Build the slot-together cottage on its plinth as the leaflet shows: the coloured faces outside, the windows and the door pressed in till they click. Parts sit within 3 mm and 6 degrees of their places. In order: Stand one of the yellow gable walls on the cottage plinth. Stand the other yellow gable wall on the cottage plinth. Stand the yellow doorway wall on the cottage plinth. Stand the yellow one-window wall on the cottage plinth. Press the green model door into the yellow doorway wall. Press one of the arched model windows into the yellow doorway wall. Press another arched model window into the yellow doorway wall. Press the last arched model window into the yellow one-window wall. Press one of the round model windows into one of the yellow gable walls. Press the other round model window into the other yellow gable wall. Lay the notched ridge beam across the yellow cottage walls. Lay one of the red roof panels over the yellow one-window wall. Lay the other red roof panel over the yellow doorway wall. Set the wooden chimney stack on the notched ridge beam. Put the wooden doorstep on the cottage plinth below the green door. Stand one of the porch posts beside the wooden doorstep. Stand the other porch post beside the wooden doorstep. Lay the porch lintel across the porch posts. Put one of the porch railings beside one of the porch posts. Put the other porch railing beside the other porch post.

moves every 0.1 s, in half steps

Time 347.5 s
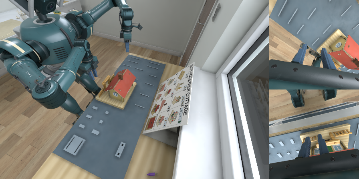C550 R440634388510599495537501593022e427585316 L490610437502600497511497401042e468554510

hold
hold
hold
hold
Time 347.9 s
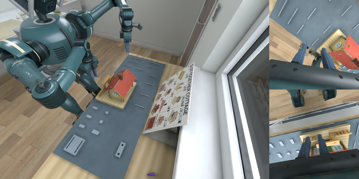C550 R440634388510599495536501593022e427585316 L490610437502600497511497401042e468554510

done
